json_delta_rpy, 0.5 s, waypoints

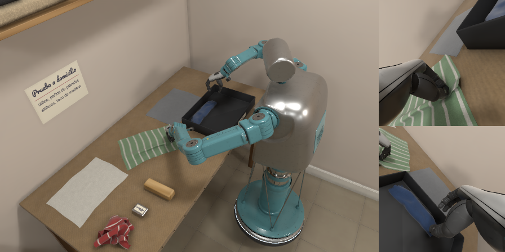R 504 -118 983, 0 0 -100, 99 17 0, 47, tips 15 16 124, 21 77 125, 4 78 125. L 596 233 815, 9 -4 -100, -92 39 -10, 0, tips 13 -42 124, 19 -50 125, 5 -48 124. Base. Camera -192 1134 2006, 43 -60 -68, -84 -54 -6

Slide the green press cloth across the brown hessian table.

{"right": {"position": {"x": 0.0, "y": -0.2, "z": -0.1}, "rotation": {"roll": -0.1, "pitch": 0.0, "yaw": 0.0}, "grip": 0.48, "thumb": {"thumb_x": -0.5, "thumb_y": -0.4, "thumb_z": 0.0}, "index": {"index_x": 0.0, "index_y": 0.4, "index_z": 0.0}, "middle": {"middle_x": 0.0, "middle_y": 0.5, "middle_z": 0.0}}, "left": {"position": {"x": -55.9, "y": 14.6, "z": -2.1}, "rotation": {"roll": 0.4, "pitch": 0.6, "yaw": -12.3}, "thumb": {"thumb_x": 3.5, "thumb_y": -17.9, "thumb_z": -7.5}, "index": {"index_x": 0.7, "index_y": 15.3, "index_z": -6.6}, "middle": {"middle_x": -0.5, "middle_y": 4.7, "middle_z": -2.5}}, "base": {"forward": 0.0, "left": -0.1, "turn_left": 0.0}}
